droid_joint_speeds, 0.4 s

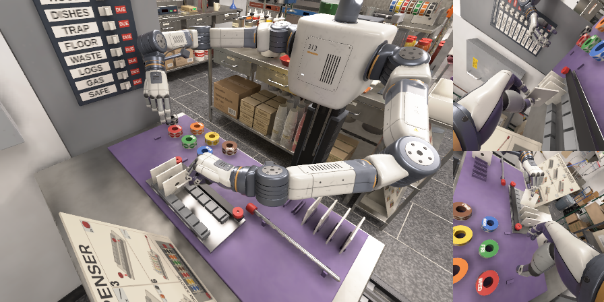R joints 80 58 -72 85 104 -67 -35, 603 -289 164, 0 0 -100, 53 85 0, 72, tips 15 3 124, 23 90 125, 7 90 126, -10 40 66, -21 39 60. L joints 68 25 -73 65 139 -32 -93, 707 -15 126, 43 -53 -73, -5 79 -61, 0, tips 15 -41 124, 17 -55 125, 6 -45 63, -10 -42 56, -22 -42 51. Torso joints 722. Base. Camera 930 323 568, -55 -53 -65, -71 70 4

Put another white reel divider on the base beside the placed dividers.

[0.00, 0.00, 0.00, -0.01, 0.01, 0.00, -0.01, 0.26, 0.000, 0.000, 0.000, 0.000, 0.000, 0.000, 0.000, 0.000, 0.000, 0.000, 0.000, 0.000, 0.000, 0.000, 0.000, -0.11, -0.09, 0.15, -0.13, -0.08, -0.08, -0.06, 1.00, 0.000, 0.000, 0.000, 0.000, 0.000, 0.000, 0.000, 0.000, 0.000, 0.000, 0.000, 0.000, 0.000, 0.000, 0.000, -0.001, 0.000, 0.000, 0.000]
